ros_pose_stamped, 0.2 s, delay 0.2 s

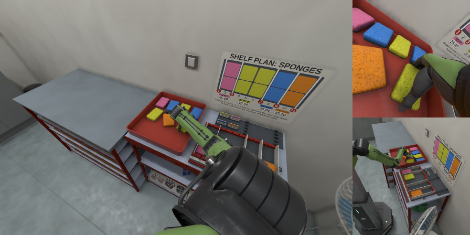R 466 -559 22, 0 0 -100, 10 -99 0, 96, tips 15 -16 121, 21 110 122, 4 110 123, -12 110 120. Base. Head -49 46. Camera 103 -61 716, 46 -52 -72, -75 -66 0
pose: {position: {x: 0.4657, y: -0.5595, z: 0.0215}, orientation: {x: 0.999, y: 0.050, z: -0.002, w: 0.002}}
gripper: {position: 0.0960}
thumb: {thumb_x: 0.0148, thumb_y: -0.0162, thumb_z: 0.1212}
index: {index_x: 0.0209, index_y: 0.1098, index_z: 0.1219}
middle: {middle_x: 0.0038, middle_y: 0.1099, middle_z: 0.1235}
ring: {ring_x: -0.0123, ring_y: 0.1103, ring_z: 0.1201}
base: {forward: 0.0000, left: 0.0000, turn_left: 0.000}
head: {pan: -0.851, tilt: 0.798}

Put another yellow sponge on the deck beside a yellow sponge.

pose: {position: {x: 0.4657, y: -0.5596, z: 0.0217}, orientation: {x: 0.999, y: 0.050, z: -0.002, w: 0.002}}
gripper: {position: 0.0908}
thumb: {thumb_x: 0.0148, thumb_y: -0.0097, thumb_z: 0.1238}
index: {index_x: 0.0209, index_y: 0.1066, index_z: 0.1236}
middle: {middle_x: 0.0038, middle_y: 0.1075, middle_z: 0.1243}
ring: {ring_x: -0.0123, ring_y: 0.1028, ring_z: 0.1220}
head: {pan: -0.850, tilt: 0.798}
